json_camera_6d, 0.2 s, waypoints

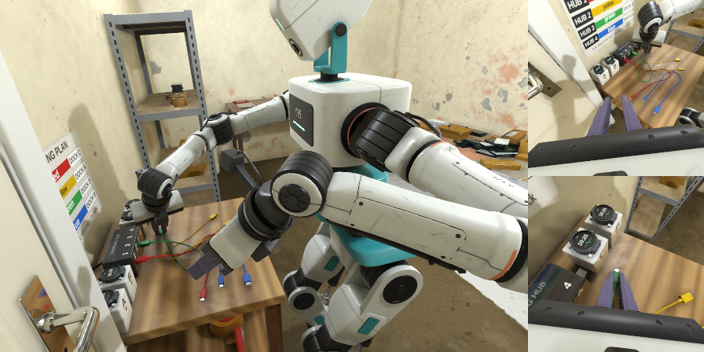R -323 167 884, -23 58 78, 85 -27 45, 11. L -104 150 483, -57 55 61, 46 -40 79, 25. Base. Camera 511, -7 -91 -41
{"right": {"position": [-0.323, 0.167, 0.884], "rotation": [-0.477, -0.770, 0.424, 0.848, -0.275, 0.454], "gripper": 0.011}, "left": {"position": [-0.104, 0.150, 0.483], "rotation": [-0.678, -0.734, 0.022, 0.459, -0.400, 0.793], "gripper": 0.025}, "base": [0.000, 0.000, 0.000]}

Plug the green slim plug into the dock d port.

{"right": {"position": [-0.323, 0.165, 0.883], "rotation": [-0.477, -0.769, 0.425, 0.848, -0.276, 0.452], "gripper": 0.000}, "left": {"position": [-0.104, 0.150, 0.483], "rotation": [-0.678, -0.734, 0.022, 0.459, -0.400, 0.793], "gripper": 0.025}, "base": [0.000, 0.000, 0.000]}
